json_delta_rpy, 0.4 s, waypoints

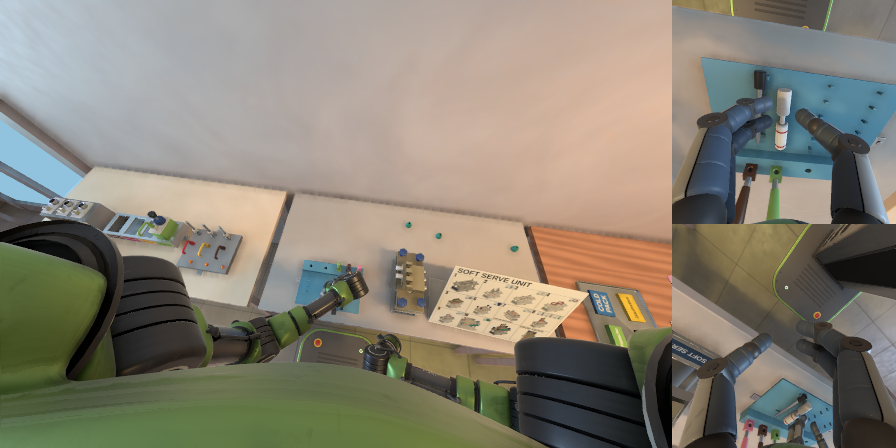R 150 -151 75, 0 0 -100, -70 71 0, 26, tips 0 -22 145, 12 21 147, -12 21 146. L 307 51 51, 0 -1 -100, -4 100 -1, 24, tips 0 21 145, 12 -20 147, -12 -20 146. Base. Camera 98 10 1022, 50 8 -86, 16 -99 0

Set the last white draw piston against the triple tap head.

{"right": {"position": {"x": -0.1, "y": 0.1, "z": 0.0}, "rotation": {"roll": 0.1, "pitch": 0.0, "yaw": 0.0}, "thumb": {"thumb_x": 0.0, "thumb_y": -0.2, "thumb_z": -0.1}, "index": {"index_x": 0.0, "index_y": 0.0, "index_z": -0.4}, "middle": {"middle_x": 0.0, "middle_y": 1.0, "middle_z": -0.3}}, "left": {"position": {"x": 1.3, "y": 0.4, "z": -35.1}, "rotation": {"roll": 0.0, "pitch": 0.1, "yaw": 0.7}, "grip": 0.20, "thumb": {"thumb_x": 0.0, "thumb_y": 0.6, "thumb_z": 0.2}, "index": {"index_x": 0.0, "index_y": -0.4, "index_z": 0.1}, "middle": {"middle_x": 0.0, "middle_y": -0.4, "middle_z": 0.1}}, "base": {"forward": 0.0, "left": -0.1, "turn_left": 0.0}}
